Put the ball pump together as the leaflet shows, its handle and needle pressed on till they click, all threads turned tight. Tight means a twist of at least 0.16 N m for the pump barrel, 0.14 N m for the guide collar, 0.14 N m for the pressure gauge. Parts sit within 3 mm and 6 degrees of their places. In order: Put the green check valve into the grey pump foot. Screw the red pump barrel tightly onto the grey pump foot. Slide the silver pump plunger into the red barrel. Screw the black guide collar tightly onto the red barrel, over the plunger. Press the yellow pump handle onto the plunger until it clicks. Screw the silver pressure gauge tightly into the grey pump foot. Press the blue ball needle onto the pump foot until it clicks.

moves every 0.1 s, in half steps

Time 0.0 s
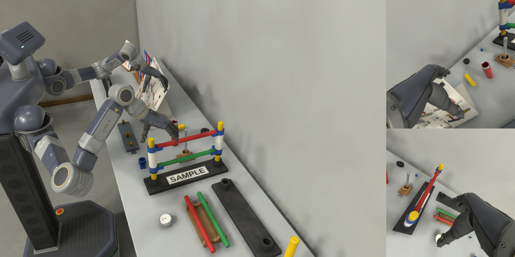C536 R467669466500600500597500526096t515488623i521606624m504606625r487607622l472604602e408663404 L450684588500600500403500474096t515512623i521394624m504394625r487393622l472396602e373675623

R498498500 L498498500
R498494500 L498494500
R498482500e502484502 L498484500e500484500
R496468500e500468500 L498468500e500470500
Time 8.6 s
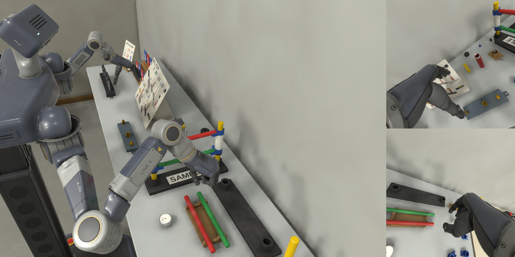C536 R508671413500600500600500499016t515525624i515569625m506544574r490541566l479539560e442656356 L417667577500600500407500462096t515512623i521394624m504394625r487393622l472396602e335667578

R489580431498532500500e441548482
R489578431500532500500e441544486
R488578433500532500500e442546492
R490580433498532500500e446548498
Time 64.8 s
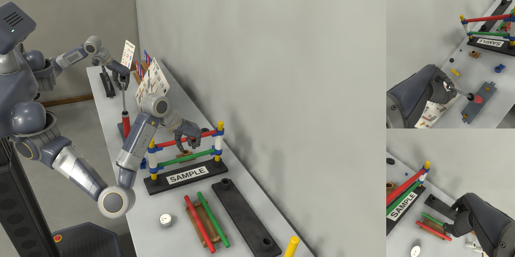C536 R495668451500600500593500537017t515524624i515570625m506544574r490540566l478539559e444670391 L413673571499600500400499496000t516464624i517443626m506455563r489457556l478458551e321658588

hold
L496518500
L494542500
L494562498
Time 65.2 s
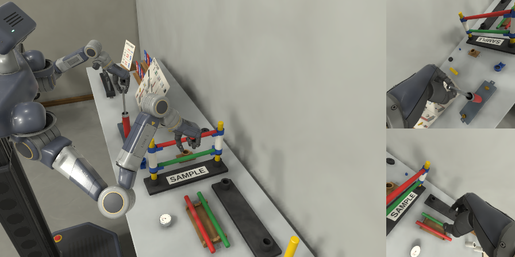C536 R495668451500600500593500537017t515524624i515570625m506544574r490540566l478539559e444670391 L413680571499600500400499496000t516464624i517443626m506455563r489457556l478458551e319662586

L492572497e476548472
L492576499e474546468
L494572500e478544468
L494554498e486534475
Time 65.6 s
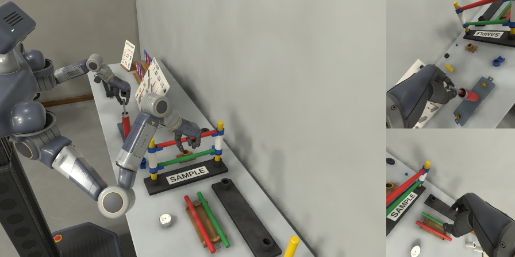C536 R495668451500600500593500537017t515524624i515570625m506544574r490540566l478539559e444670391 L411696571499600500400499496000t516464624i517443626m506455563r489457556l478458551e314672579

L496536498e491520485
L498524498500500500500
L498518500t502487496i502515495
Lt501496499i501505499
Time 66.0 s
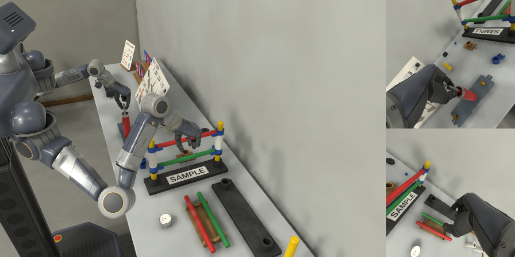C536 R495668451500600500593500537017t515524624i515570625m506544574r490540566l478539559e444670391 L411701571499600500400499496000t516464625i517443626m506455563r489457556l478458551e313676576

Lt500501500i500499500
L498500498t500502500i500498500
L498500498t500503499i500497499
Lt500503500i499496500
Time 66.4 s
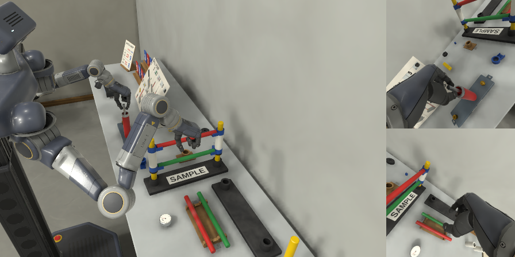C536 R495668451500600500593500537017t515524624i515570625m506544574r490540566l478539559e444670391 L411701570499600500400499496004t516467625i517440626m506455563r489457556l478458551e312676576

Lt500510500i499489500m500502503r500500503l501502502
Lt500508500i499491500m500503505r500501504l500501503
Lt499506500m500501507r500502507l501502506
Lm500500506r500500504l500501503
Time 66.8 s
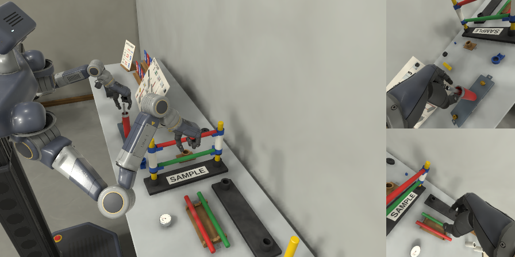C536 R495668451500600500593500537017t515524624i515570625m506544574r490540566l478539559e444670391 L411701570499600500400499496017t515476625i516430626m506457569r490459562l478460556e312676576

Lm500499506r500500503
Li499501500m500500502r500500502l500500502
Lm500499502
Lr500500502
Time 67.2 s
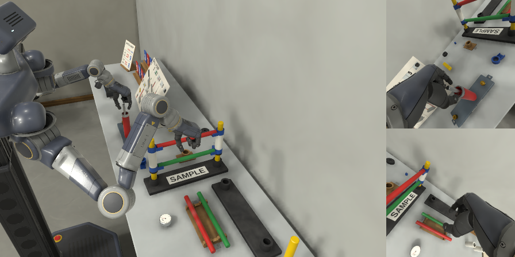C536 R495668451500600500593500537017t515524624i515570625m506544574r490540566l478539559e444670391 L411701570499600500400499496018t515476625i515431626m507457573r490459564l478461558e312676576

Ll501500502
Lr500501501
Lr500501501
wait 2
L498480500
L498460500
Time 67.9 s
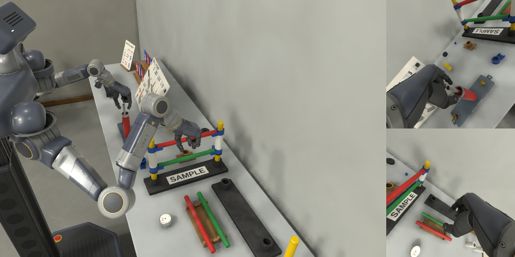C536 R495668451500600500593500537017t515524624i515570625m506544574r490540566l478539559e444670391 L411701571499600500400499496018t515476625i515431626m507456574r490460566l479461560e313676577

L500444498500498500500
L508440499500496500500
L534446496500488500500
L563458494500480500500e577456545
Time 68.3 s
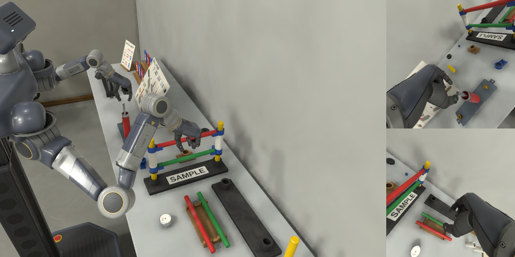C536 R494668451500600500593500537017t515524624i515570625m506544574r490540566l478539559e444670391 L415688570499600500400499491018t515476625i515431626m507456574r490460566l479461560e319669583

L587478494500476500500e597460541
L601496495500476498500e608472527
L605512493500474498500e609482515
L601522493500474498500
